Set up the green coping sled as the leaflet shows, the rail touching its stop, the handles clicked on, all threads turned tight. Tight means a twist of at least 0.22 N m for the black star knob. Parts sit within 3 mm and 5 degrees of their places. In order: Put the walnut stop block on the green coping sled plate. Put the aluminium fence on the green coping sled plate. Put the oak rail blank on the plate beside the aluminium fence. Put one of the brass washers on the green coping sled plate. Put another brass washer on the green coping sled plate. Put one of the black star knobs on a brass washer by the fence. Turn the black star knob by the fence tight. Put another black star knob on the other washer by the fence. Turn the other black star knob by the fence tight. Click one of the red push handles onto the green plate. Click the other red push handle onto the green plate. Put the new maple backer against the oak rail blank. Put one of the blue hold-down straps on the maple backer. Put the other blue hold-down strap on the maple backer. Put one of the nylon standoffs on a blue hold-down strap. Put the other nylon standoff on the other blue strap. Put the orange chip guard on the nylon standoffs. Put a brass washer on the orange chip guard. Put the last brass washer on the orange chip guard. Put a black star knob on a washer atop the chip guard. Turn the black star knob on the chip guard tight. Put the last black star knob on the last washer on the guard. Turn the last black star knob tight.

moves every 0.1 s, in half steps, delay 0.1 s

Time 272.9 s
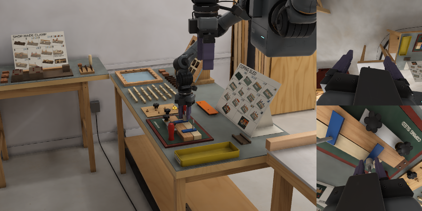C521 R533705733500600500412500547034e579592773 L534573521500600500496500600094e609495520

R500480500
R499458502
R497428501e501460519
R500410500
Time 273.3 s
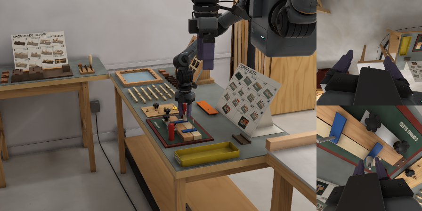C521 R533698733500600500412500547034e580587776 L534573521500600500496500600094e609495520

R500422500
R503448499
R501474498
R500492500
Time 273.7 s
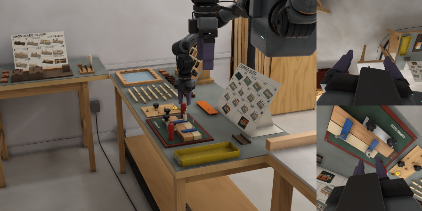C521 R533683733499600500412499547034e581581779 L534573521500600500496500600094e609495520

hold
R500500500
hold
R495500497
R483500490500500504500
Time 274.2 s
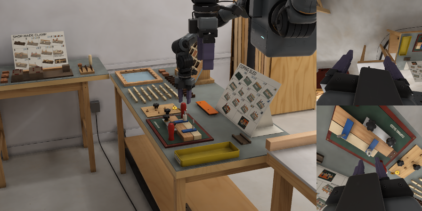C521 R533683733500600500412500547034e581581779 L534573521500600500496500600094e609495520

R467500481498502511500
R453500473498506515500e494522490
R439498462498508520500e493532484
R426496452497512526500e490536481
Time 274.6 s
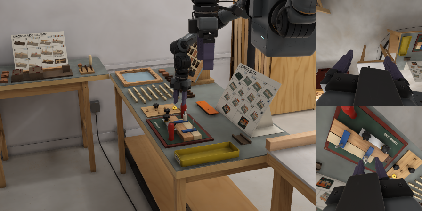C521 R523683727489599499414491550034e579585776 L534573521500600500496500600094e609494520

R415490448495516529500e491542476
R410486448494520531500e494550471
R406480450493528533500e498556467
R407474457493536533500e502562462
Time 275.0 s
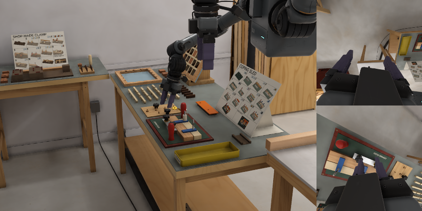C521 R503680716466594498427475564034e578596770 L534573521500600500496500600094e609494520

R413472470492544530500e508566458
R423474490491552527500e515568453
R439478513490562524500e527570449
R461488535490570517500e537572445
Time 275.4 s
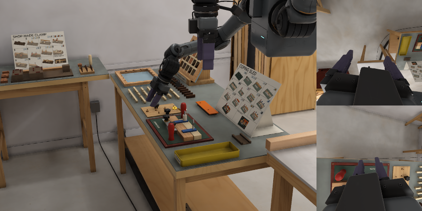C521 R485674713449585509464469588034e581611759 L534573521500600500496500600094e609494520

R485502561490578510500e542568443
R504504585489586507500e547560444
R512492607485594510500e542548448
R512474623480602514500e532536456
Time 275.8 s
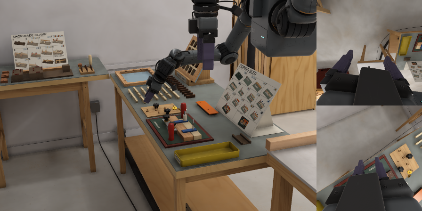C521 R485673730457585532527479594034e590625746 L534573521500600500496500600094e609495520

R515460634476608518500e522528462
R532462632473608519500e516520468
R555476624472604516500e515516474
R574490608471600513500
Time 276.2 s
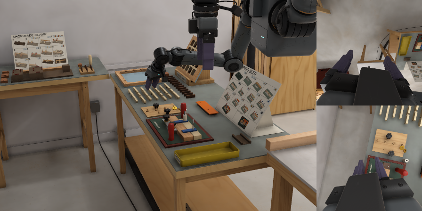C521 R492667759477589540589502546034e594631737 L534573521500600500496500600094e609494520

R587502590471594511500
R595512571470590508500
R596518554471584506500
R592520537471576506500e517510482
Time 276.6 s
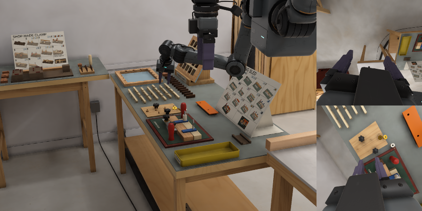C521 R512669775495596527597511478034e598634730 L534573521500600500496500600094e609494520

R583522525472568505500e515508486
R573522514475558504500e512506486
R560518507480550502500e512504486
R549514503483540502500e510504490
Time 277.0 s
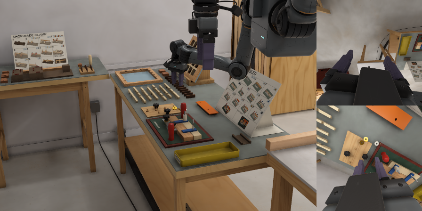C521 R529674779500600508576505435034e601636726 L534573521500600500496500600094e609494520

R537510501487530502500
R526508499491522499500
R514504499496512500500
hold
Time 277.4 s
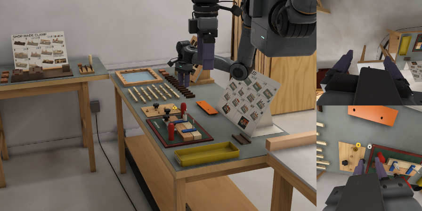C521 R535676779500600500564500423034e603637725 L534573521500600500496500600094e609495520

hold
R499502502500498500511
R500514500500490500500
R500526500500478500500
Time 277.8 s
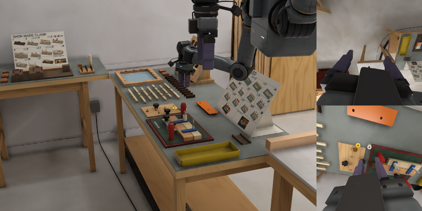C521 R535677779500600500566500425034e602637724 L534573521500600500496500600094e609495520

R502534501500470500500
R502540501500464500500
R502542501500464500500
R500542500500464500500
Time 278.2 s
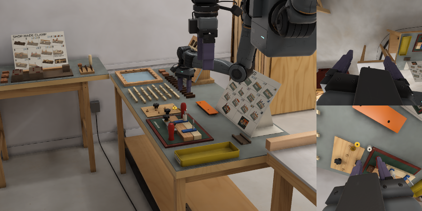C521 R536686779500600500583500444045e600638719 L534573521500600500496500600094e609495520

R502542501500462500500
R503542499500464500500
R502542501500464500500
R502542501502464501500
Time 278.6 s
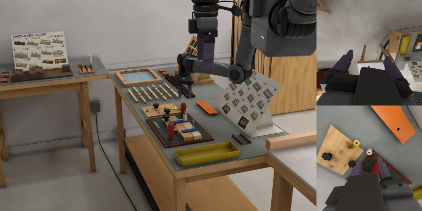C521 R536695779500600499595500470045e598638715 L534573521500600500496500600094e609495520

R502542501502464501500
R503540499500464500500
R502534501500470500500
R502528501500476500500
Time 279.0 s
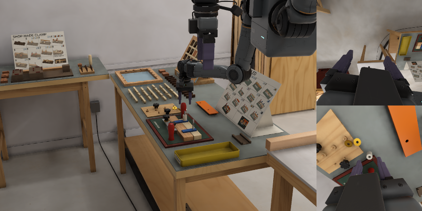C521 R536704779500600500600500496045e597638714 L534573521500600500496500600094e609495520

R500516500500486500500
R500506500500494500500
hold
hold
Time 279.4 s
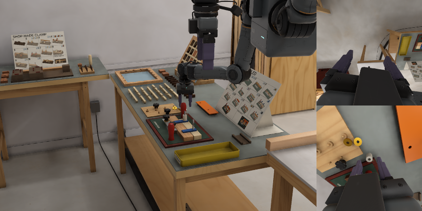C521 R536706779500600500600500504045e597638714 L534573521500600500496500600094e609495520

hold
R500510500
R500522500
R500532500
R499536502
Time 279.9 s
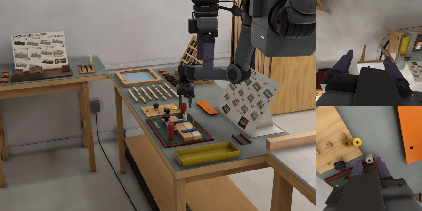C521 R536710779500600500600500503045e596638714 L534573521500600500496500600094e609495520

R500530500
R500518500
R500508500
hold
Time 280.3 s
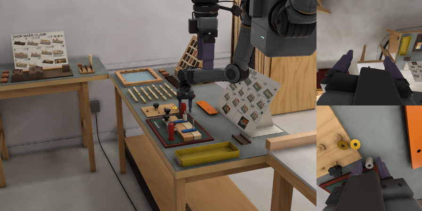C521 R536715779500600500600500503045e595638714 L534573521500600500496500600094e609495520

hold
R500500500500500500460
R500500500500500500460
R500500500500500500460
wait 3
R500500500500500500461
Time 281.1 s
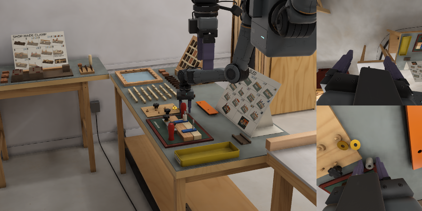C521 R536715779500600500600500503024e595638714 L534573521500600500496500600094e609495520

hold
hold
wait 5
R500482500
R500460500
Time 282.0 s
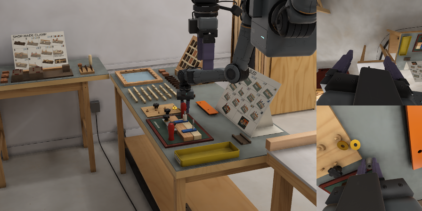C521 R536714779500600500600500503019e595638714 L534573521500600500496500600094e609495520

R500440500
R501426498
R500418496500498500500
R499420486500496500500
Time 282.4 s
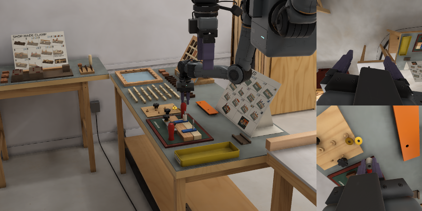C521 R536698779500600500600500504019e599639714 L534573521500600500496500600094e609495520

R501436459500488500500
R503456430498478499500
R507480409498472499500
R506496402498468499500
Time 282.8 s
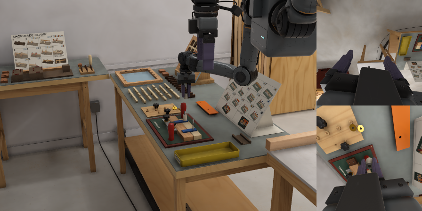C521 R537687765500600500598500519019e607640708 L534573521500600500496500600094e609495520

R505504399498468499500
R504504401500468500500
R504502401500468500500
R506502402500468500500
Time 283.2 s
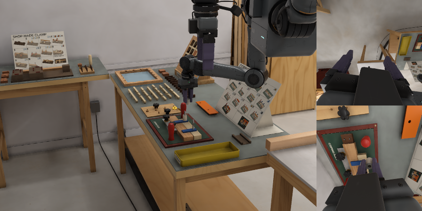C521 R538688743500600501591500542019e619639701 L534573521500600500496500600094e609495520

R504502401498468499500
R505504399498468499500
R504504401497468501500
R506502406497470501500
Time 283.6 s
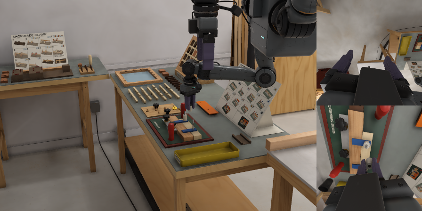C521 R540689721500600500577500564019e628638700 L534573521500600500496500600094e609495520

R504500426500476500500
R503502451500484500500
R501502478
R500500493498498499500
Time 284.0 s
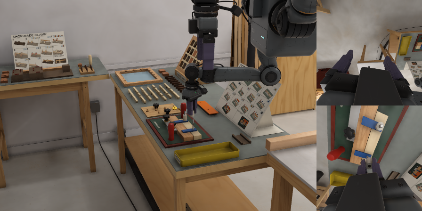C521 R540689709500600500569500573019e631637702 L534573521500600500496500600094e609495520

hold
hold
hold
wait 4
R504504486
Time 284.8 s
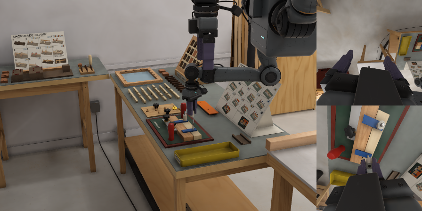C521 R540689709500600500568500573019e630637702 L534573521500600500496500600094e609495520

R508508475
R507512481
R501516494
R499516497499500502500
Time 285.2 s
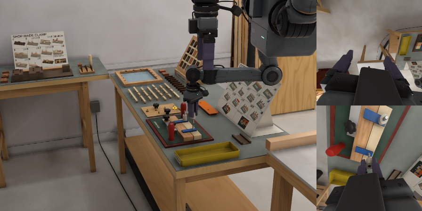C521 R542691705501600500568500573019e632637703 L534573521500600500496500600094e609495520

R501514498
hold
hold
hold
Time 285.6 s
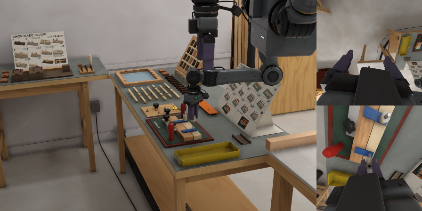C521 R542693705500600500568500573019e632637703 L534573521500600500496500600094e609495520

R500516500
R499532502
R500542500
R500546500
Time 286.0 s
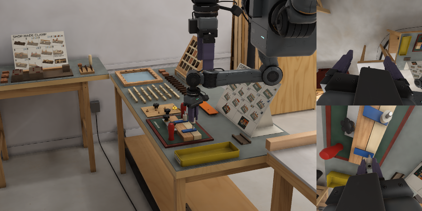C521 R542698705500600500568500573019e632637702 L534573521500600500496500600094e609495520

R500536500502500501500
R500520500
R500508500
hold
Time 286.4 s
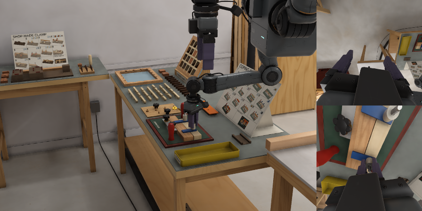C521 R542705705500600500568500573019e632637703 L534573521500600500496500600094e609495520

hold
R500502500500500500515
hold
hold
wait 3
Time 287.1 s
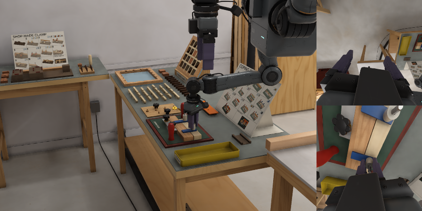C521 R542705705500600500568500573034e631637703 L534573521500600500496500600094e609495520

R499488502
R500468500
R504450509500502500500
R508436526500504500500
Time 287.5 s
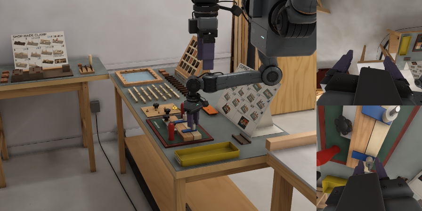C521 R542700705500600500568500573034e632637703 L534573521500600500496500600094e609495520

R517448551500508500540
R526482578500514500500
R532508593498518499500
R532516597501518498500
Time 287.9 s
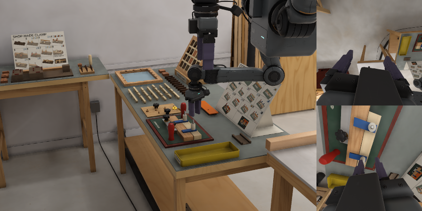C521 R546692719499600500574500567038e634636696 L534573521500600500496500600094e609495520

R531520599503516499500
R534522601500516500500
R533520598500518500500
R532520597503518499500
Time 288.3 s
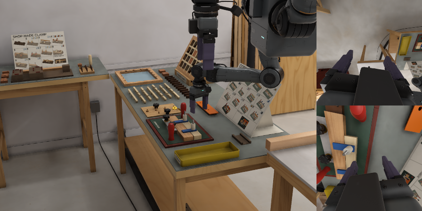C521 R553697740500600499582501557074e627637690 L534573521500600500496500600094e609495520

R532520600503518499500
R533520598500518500500
R532520597500516500500
R532520600503516499500
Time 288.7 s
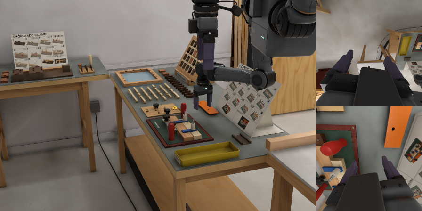C521 R561701762500600499589501545074e616639693 L534573521500600500496500600094e609495520

R532520600503518499500
R532520600502518501500
R527516585500514500500
R520510560501510498500
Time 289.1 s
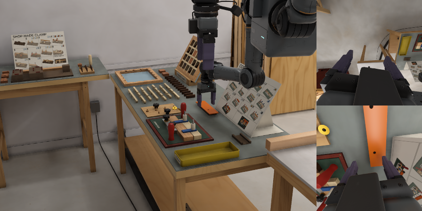C521 R568706784499600500594501533074e607640705 L534573521500600500496500600094e609495520

R512506535503506499500
R505504515502504501500
R501502505500502500500
hold
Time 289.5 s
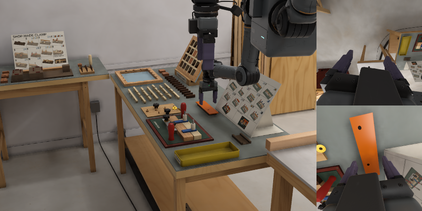C521 R570707790499600500596501529074e606640709 L534573521500600500496500600094e609495520

hold
hold
R500518500
R500534500
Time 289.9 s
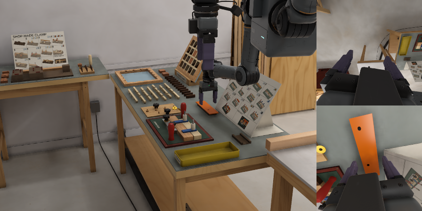C521 R570708791500600500596500529074e606640709 L534573521500600500496500600094e609495520

R501534498
R500526500
R500516500
hold
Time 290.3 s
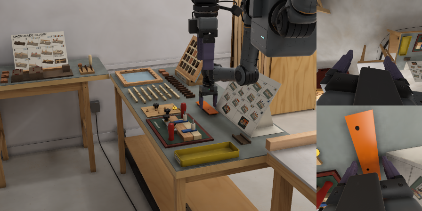C521 R570715791500600500596500529074e605639710 L534573521500600500496500600094e609495520

hold
R500500500500500500460
R500500500500500500460
R500500500500500500460
hold
R501500498500500500460
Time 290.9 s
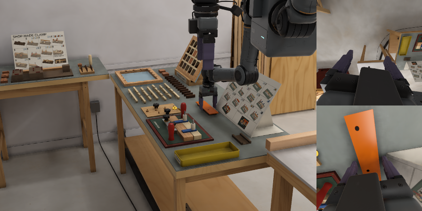C521 R570715791500600500596500529060e605639710 L534573521500600500496500600094e609495520

R501500498500500500490
R500500500500500500490
R500500500500500500490
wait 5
R498480499
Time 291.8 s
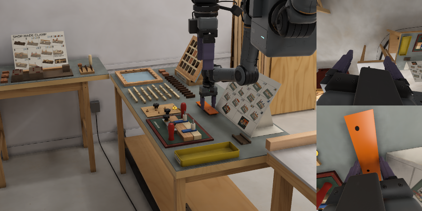C521 R570715790500600500596500529057e605639710 L534573521500600500496500600094e609495520

R497460494
R490450469
R484450440
R478460418
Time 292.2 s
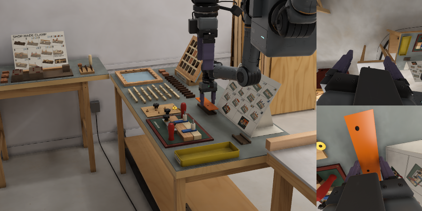C521 R568705783500600500596500529057e609640703 L534573521500600500496500600094e609495520

R474472409
R471480402
R471480402
R473478403
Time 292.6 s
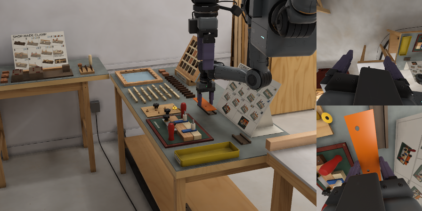C521 R562699762500600501596500529057e620639692 L534573521500600500496500600094e609495520

R473478403
R473478403
R471478402
R470478404
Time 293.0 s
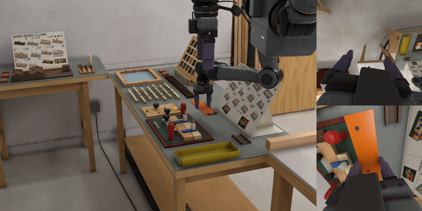C521 R556694740500600501596500529057e632636691 L534573521500600500496500600094e609495520

R472480405
R473480403
R474482409
R480496435
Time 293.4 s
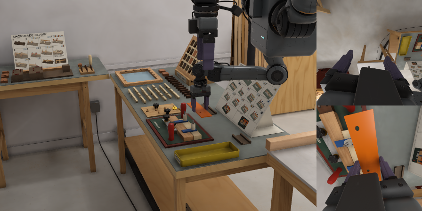C521 R551690719500600501596500529057e639634701 L534573521500600500496500600094e609494520

R488512465
R495512485
hold
hold
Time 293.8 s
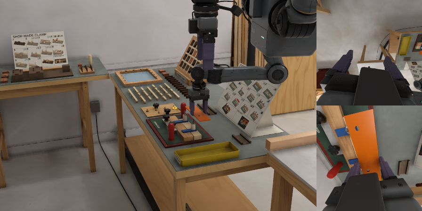C521 R549691714500600500596500529057e639635703 L534573521500600500496500600094e609495520

hold
R499500502
hold
R499500502
R499500502
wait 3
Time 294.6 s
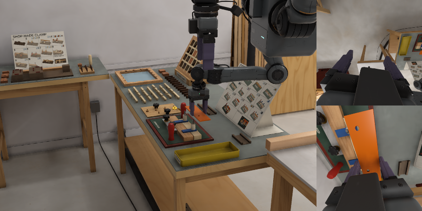C521 R549692714500600500596500529057e638635702 L534573521500600500496500600094e609495520

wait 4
R488500497
R473502494
R467504493
R470506492
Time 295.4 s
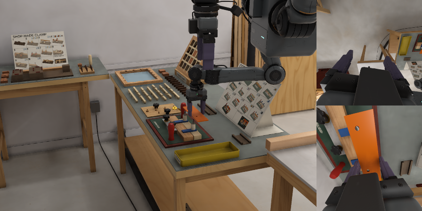C521 R544692713500600500596500529057e634636704 L534573521500600500496500600094e609495520

R481510493
R492512498
R500514500
R500512500
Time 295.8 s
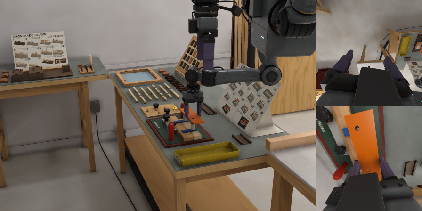C521 R542695712500600500596500529057e631637703 L534573521500600500496500600094e609495520

hold
hold
hold
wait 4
R501508498
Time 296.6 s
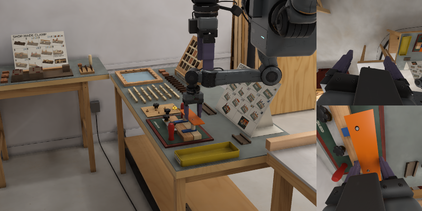C521 R542696712500600500596500529057e631637703 L534573521500600500496500600094e609495520

R501518498
R500520500
R499514502
R500508500
